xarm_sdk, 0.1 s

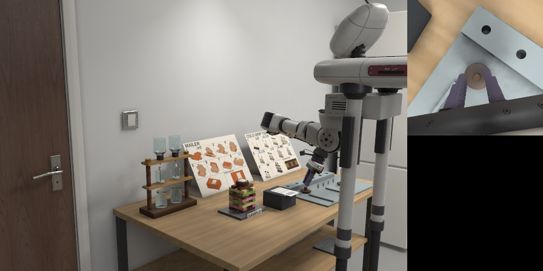R 541 -339 845, 29 28 -91, 70 -72 0, 30. Base. Camera -399 1370 1419, 69 -70 -17, -71 -70 -1
arm.set_servo_cartesian([541.3, -339.4, 845.3, 179.9, -23.9, 44.4])
arm.set_gripper_position(234)
base.move(0.0, 0.0, 0.0)

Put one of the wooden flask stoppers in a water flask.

arm.set_servo_cartesian([541.7, -340.0, 826.9, 179.8, -23.9, 44.4])
arm.set_gripper_position(3)
